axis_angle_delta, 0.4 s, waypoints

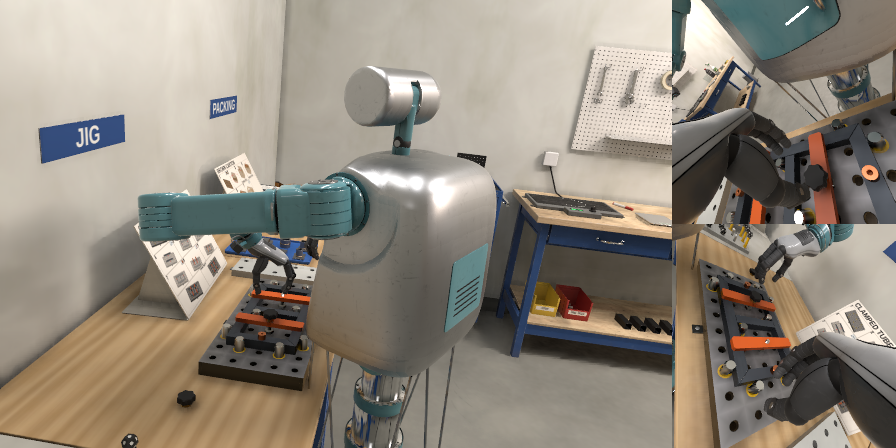R 381 -220 168, 0 0 -100, 34 94 0, 27, tips 15 26 124, 24 68 125, 6 68 125. L 318 62 163, 0 -1 -100, 55 83 0, 54, tips 16 -12 125, 24 -80 125, 6 -81 125. Base. Camera -491 939 733, 56 -77 -30, -79 -60 10

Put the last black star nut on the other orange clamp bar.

right position: 0.0 0.0 0.0; gripper: 2.7; thumb: 0.0 0.0 0.0; index: 0.0 0.0 0.0; middle: 0.0 -0.1 0.0
left position: 0.0 0.0 0.0; gripper: 5.4; thumb: 0.0 0.0 0.0; index: 0.0 -0.1 0.0; middle: 0.0 0.0 0.0
base: -3.2 2.5 2.3
